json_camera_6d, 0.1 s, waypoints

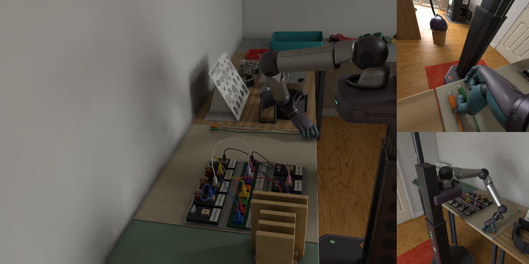R 535 19 1821, 35 73 58, 52 36 -77, 22, tips 17 21 107, 17 73 108, 6 44 75, -10 40 66, -21 39 60. Base. Camera 885, -6 -89 -46
{"arm": {"position": [0.535, 0.019, 1.821], "rotation": [0.778, -0.575, 0.252, 0.520, 0.365, -0.772], "gripper": 0.022, "thumb": [0.017, 0.021, 0.107], "index": [0.017, 0.073, 0.108], "middle": [0.006, 0.044, 0.075], "ring": [-0.010, 0.040, 0.066], "little": [-0.021, 0.039, 0.060]}, "base": [0.000, 0.000, 0.000]}

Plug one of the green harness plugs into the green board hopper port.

{"arm": {"position": [0.528, 0.026, 1.814], "rotation": [0.891, -0.454, -0.002, 0.219, 0.435, -0.873], "gripper": 0.022, "thumb": [0.017, 0.021, 0.107], "index": [0.017, 0.072, 0.107], "middle": [0.006, 0.044, 0.075], "ring": [-0.010, 0.040, 0.067], "little": [-0.021, 0.040, 0.058]}, "base": [0.000, 0.000, 0.000]}
